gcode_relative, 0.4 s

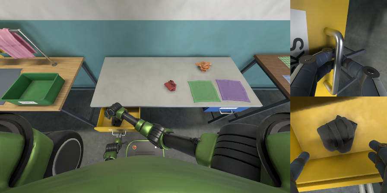R 369 280 778, 0 0 -100, -9 -100 0, 110, tips 0 -64 145, 12 63 147, -12 63 147. L 245 226 679, 77 0 -64, -64 -1 -77, 0, tips 0 1 143, 12 -1 143, -12 -1 143. Base. Head 0 60. Camera 98 2 1637, 50 0 -87, 0 -100 0

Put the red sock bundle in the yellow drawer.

T1 G91 G1 X0.8 Y-6.0 Z12.9 A0.0 B0.0 C0.0 S109.9
T2 G91 G1 X1.1 Y-0.3 Z-0.2
